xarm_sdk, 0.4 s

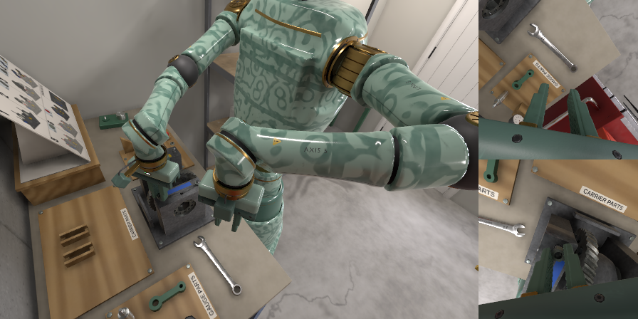R 499 85 993, 0 1 -100, 59 -81 -1, 16. L 422 291 1077, 0 -1 -100, -60 80 0, 27. Base. Camera 588 489 1501, -48 -55 -68, -81 57 11
right.set_servo_cartesian([499.2, 85.4, 993.1, -179.6, 0.0, 36.2])
right.set_gripper_position(123)
left.set_servo_cartesian([422.0, 291.0, 1076.8, -179.8, -0.4, -143.4])
left.set_gripper_position(208)
base.move(0.0, 0.0, 0.0)

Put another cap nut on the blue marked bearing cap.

right.set_servo_cartesian([499.1, 84.8, 984.4, -179.7, 0.0, 36.1])
right.set_gripper_position(0)
left.set_servo_cartesian([422.1, 290.6, 1076.9, -179.8, -0.4, -143.4])
base.move(0.0, -0.1, 0.0)
